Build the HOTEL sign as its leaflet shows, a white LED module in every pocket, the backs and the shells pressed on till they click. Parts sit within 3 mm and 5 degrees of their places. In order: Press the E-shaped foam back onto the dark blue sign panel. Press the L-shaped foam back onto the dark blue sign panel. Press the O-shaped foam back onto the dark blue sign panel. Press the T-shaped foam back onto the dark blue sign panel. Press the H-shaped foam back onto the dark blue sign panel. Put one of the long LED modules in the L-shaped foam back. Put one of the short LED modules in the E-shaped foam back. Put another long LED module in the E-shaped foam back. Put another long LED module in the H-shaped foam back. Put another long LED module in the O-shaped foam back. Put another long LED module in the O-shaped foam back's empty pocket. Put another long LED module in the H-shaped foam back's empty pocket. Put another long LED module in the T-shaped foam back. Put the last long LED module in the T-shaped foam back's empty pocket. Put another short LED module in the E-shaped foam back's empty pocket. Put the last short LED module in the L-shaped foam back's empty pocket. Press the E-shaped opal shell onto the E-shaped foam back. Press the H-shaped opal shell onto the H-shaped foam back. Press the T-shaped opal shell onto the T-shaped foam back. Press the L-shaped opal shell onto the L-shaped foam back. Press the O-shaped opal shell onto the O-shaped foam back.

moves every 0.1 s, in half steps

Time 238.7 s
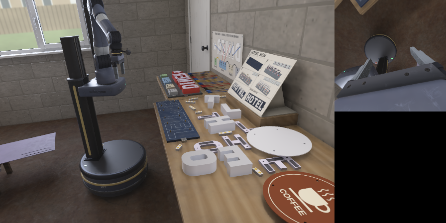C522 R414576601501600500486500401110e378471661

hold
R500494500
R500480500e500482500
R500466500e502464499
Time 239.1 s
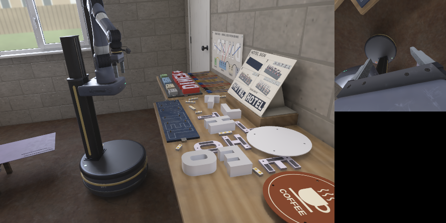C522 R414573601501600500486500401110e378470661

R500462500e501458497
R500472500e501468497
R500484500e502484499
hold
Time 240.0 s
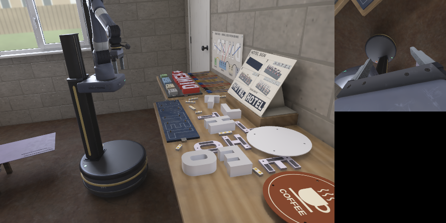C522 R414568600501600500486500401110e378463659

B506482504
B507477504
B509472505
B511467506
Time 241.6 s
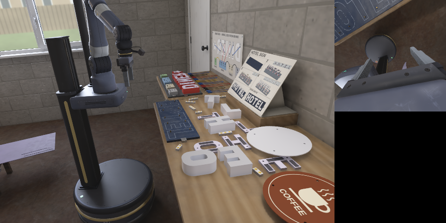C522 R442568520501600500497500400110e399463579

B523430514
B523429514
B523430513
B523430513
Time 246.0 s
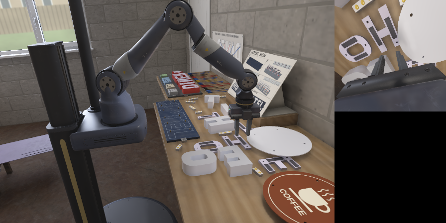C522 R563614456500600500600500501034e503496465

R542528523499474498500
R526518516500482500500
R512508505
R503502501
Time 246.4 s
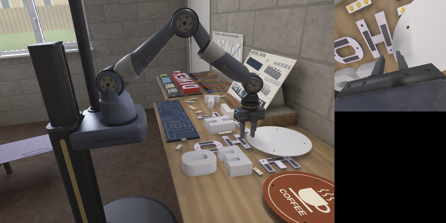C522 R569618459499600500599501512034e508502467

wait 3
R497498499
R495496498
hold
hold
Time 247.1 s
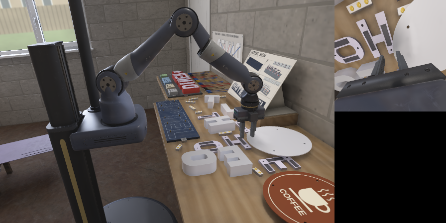C522 R568617459500600500599500512034e508502467

hold
B501496500
B506486500
B511472500
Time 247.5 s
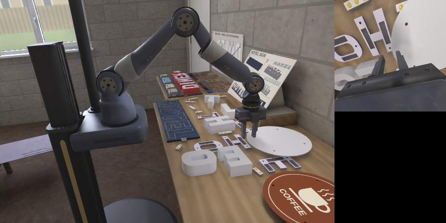C522 R570617456500600500599500512034e509502465

B516460500
B519451499
R501500497 B521448499
B520450500
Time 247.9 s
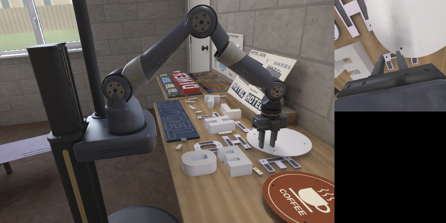C522 R581617435500600500599500512034e519502446

B518455500
B513466499
B509479500
hold
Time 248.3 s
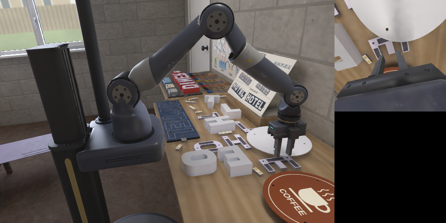C522 R588617422499600500599501512034e527502432

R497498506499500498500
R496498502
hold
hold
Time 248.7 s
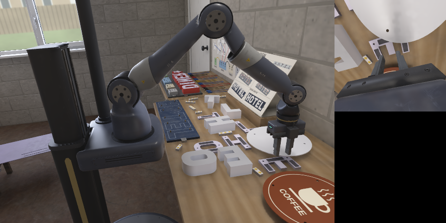C522 R588617423500600500599500512034e527502432

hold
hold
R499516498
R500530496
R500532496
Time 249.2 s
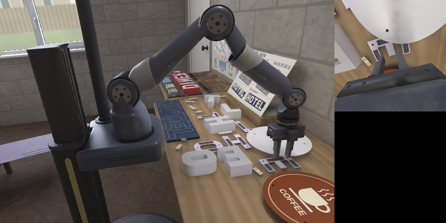C522 R588620423500600500599500512034e529504431

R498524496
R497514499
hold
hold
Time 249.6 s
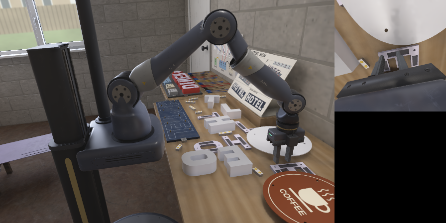C522 R588624423500600500599500512034e530506431

hold
R499500498
R503500494
R511500483500504500500
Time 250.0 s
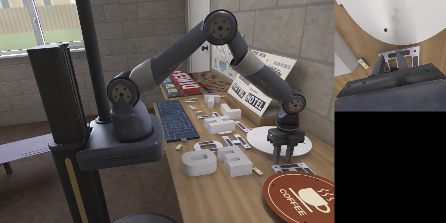C522 R589625422500600500599500512034e530507431

R519500472500508500500
R526502464499510498500
R524510469501508497500
R513522482
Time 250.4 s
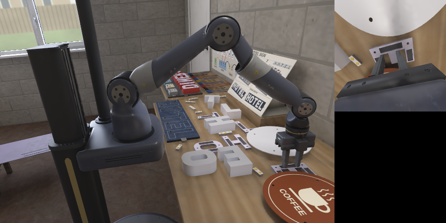C522 R594626416501600500600499506034e532511427

R502528492
R499522498
R498514501
hold
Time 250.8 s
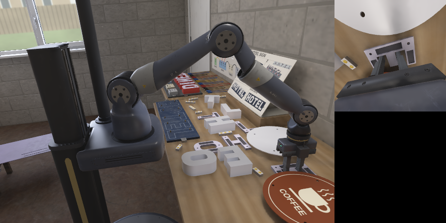C522 R594631415501600500600499506034e534515426

hold
R497498499500502500474
hold
R499498498500500500500
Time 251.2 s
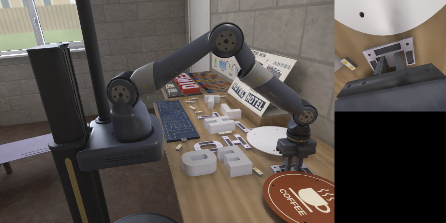C522 R594631415501600500600499505024e534515426

R500498500
hold
hold
R498496501
hold
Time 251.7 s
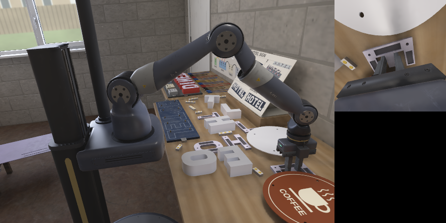C522 R594631415501600500600499505023e534515426

hold
hold
R511494499
R529492498
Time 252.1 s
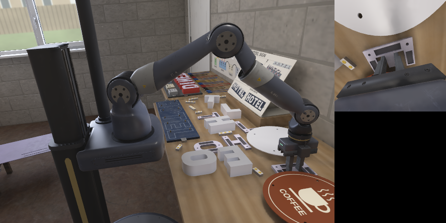C522 R596630415501600500600499505023e534516426

R555494501
R571498501
R572500500
R563496499499500498500
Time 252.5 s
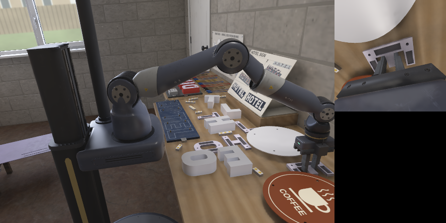C522 R611630415500600500600500505023e539528427

R541482501
R514464504
R483444520
R459432538
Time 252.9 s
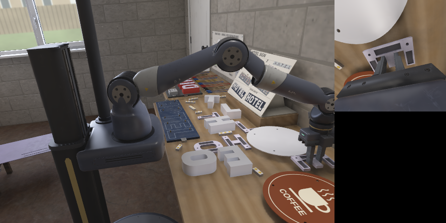C522 R612621418501600500600499505023e539527428

R441438556500498500500
R428456565
R422476571
R418488573501498502500
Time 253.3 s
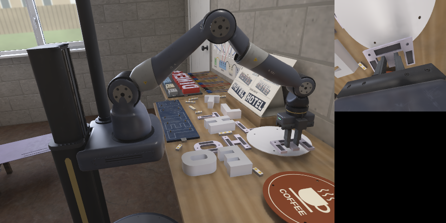C522 R597613432501600500600499506023e530506436

R418496575
R418500573
R418502573500498500500
R418500575
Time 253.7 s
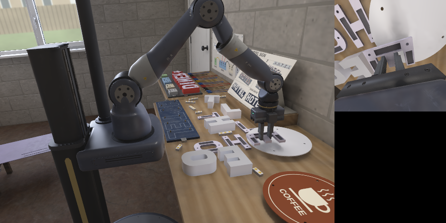C522 R579614448501600500600499508023e523495444

R418500575
R417500573501498502500
R420500572
R418500573
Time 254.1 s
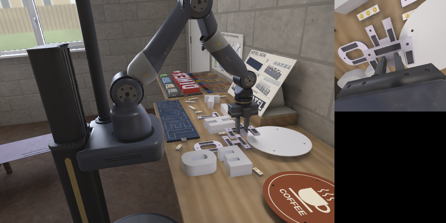C522 R563614463501600500600499508023e515488454

R418502573500498500500
R417502573
R418502573
R419500574503498501500
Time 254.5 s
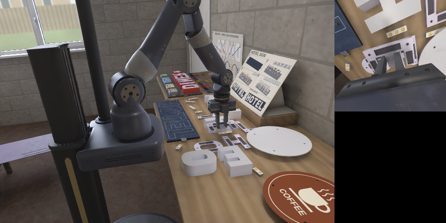C522 R546615479501600499600499509023e507484464

R419500574
R417500573
R418502573501498502500
R420502572
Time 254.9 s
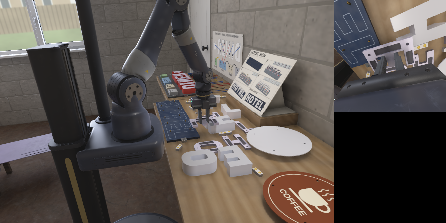C522 R528615495501600500599499511023e499481475

R418504573500498500500
R421506573
R420510572501498502500
R424514570
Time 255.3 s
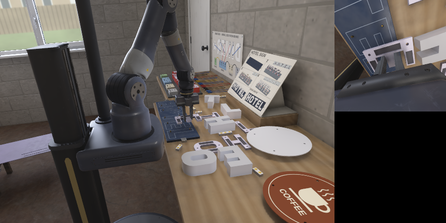C522 R511617511501600499599499512023e489482486

R431520562
R446522547
R467520531
R483518516
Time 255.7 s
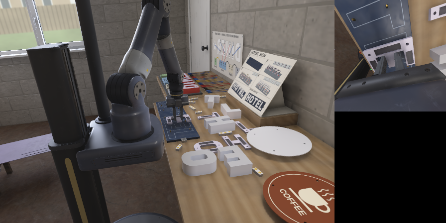C522 R499622522501600500599499512023e483486495

R495512503
R499506498
hold
R500500500
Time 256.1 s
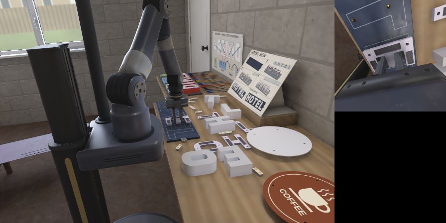C522 R498624522500600500599500512023e483487497

hold
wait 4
R501500497
R503500496
hold
